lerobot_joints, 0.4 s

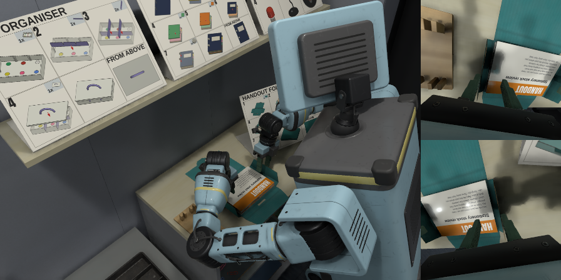R joints 77 52 -73 123 70 -83 81, 391 -190 71, 4 17 -99, -23 -96 -17, 45. L joints 76 18 -67 98 64 -96 56, 442 23 69, -5 -16 -99, -25 -95 17, 45. Torso joints 455. Base. Camera -24 754 1063, 45 -63 -63, -84 -54 -6
{"right_j1.pos": 77.2, "right_j2.pos": 52.3, "right_j3.pos": -73.1, "right_j4.pos": 123.4, "right_j5.pos": 69.6, "right_j6.pos": -82.7, "right_j7.pos": 80.9, "right_grip.pos": 41, "left_j1.pos": 76.1, "left_j2.pos": 18.3, "left_j3.pos": -66.9, "left_j4.pos": 98.2, "left_j5.pos": 64.0, "left_j6.pos": -95.9, "left_j7.pos": 55.6, "left_grip.pos": 41, "t1.pos": 455.0, "forward.pos": 0.0, "left.pos": 0.0, "turn_left.pos": 0.0}

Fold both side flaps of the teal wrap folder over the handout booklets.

{"right_j1.pos": 71.9, "right_j2.pos": 54.1, "right_j3.pos": -69.6, "right_j4.pos": 123.6, "right_j5.pos": 70.1, "right_j6.pos": -68.8, "right_j7.pos": 77.5, "right_grip.pos": 41, "left_j1.pos": 71.6, "left_j2.pos": 18.7, "left_j3.pos": -62.8, "left_j4.pos": 98.2, "left_j5.pos": 68.6, "left_j6.pos": -86.9, "left_j7.pos": 52.4, "left_grip.pos": 41, "t1.pos": 454.9, "forward.pos": 0.1, "left.pos": 0.0, "turn_left.pos": 0.0}
